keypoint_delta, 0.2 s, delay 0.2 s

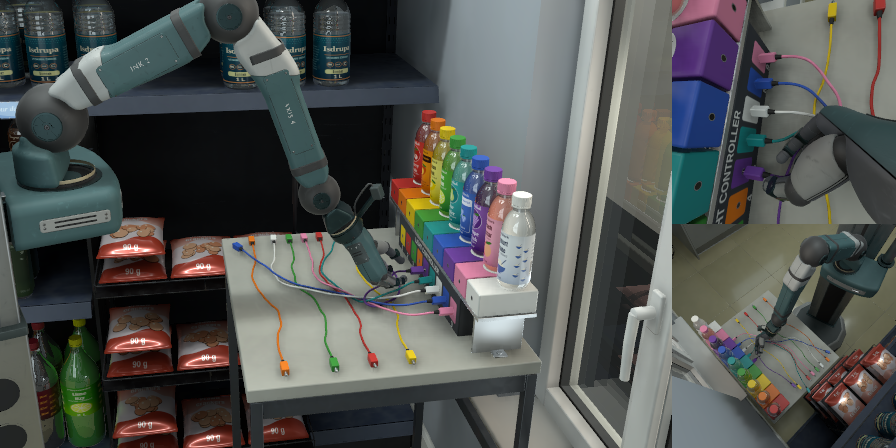R 135 701 1433, 65 46 61, 11 74 -67, 11, tips 15 29 124, 15 66 126, 7 44 74. Base. Camera 752, 1 39 92, 100 -1 0

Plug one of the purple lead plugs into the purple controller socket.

R515506511490512501490504506t500500500i500499500m500500500 B500500500
